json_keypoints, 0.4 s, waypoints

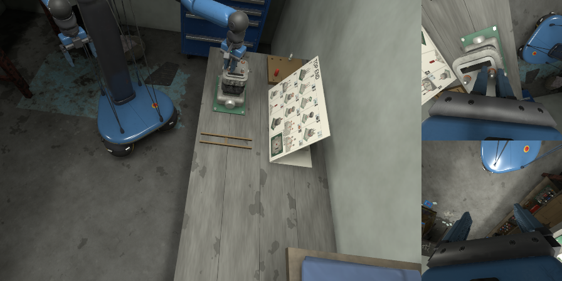R 218 -222 192, 10 0 -99, 0 100 0, 94. L 636 263 210, 0 0 -100, -95 -30 0, 22. Base. Camera 1225 -406 1046, -35 37 -86, 63 78 8
{"right": {"points": [205.3, -221.9, 311.7, 217.6, -278.9, 192.4, 217.7, -164.9, 192.4]}, "left": {"points": [636.2, 263.3, 330.1, 615.6, 256.8, 210.2, 655.7, 269.3, 210.0]}, "base": [0.0, 0.0, 0.000]}

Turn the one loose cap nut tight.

{"right": {"points": [205.5, -221.9, 311.7, 217.8, -278.8, 192.3, 217.8, -164.8, 192.4]}, "left": {"points": [635.6, 263.4, 330.3, 628.2, 256.2, 210.3, 641.9, 270.8, 210.2]}, "base": [-0.5, -0.2, 0.000]}
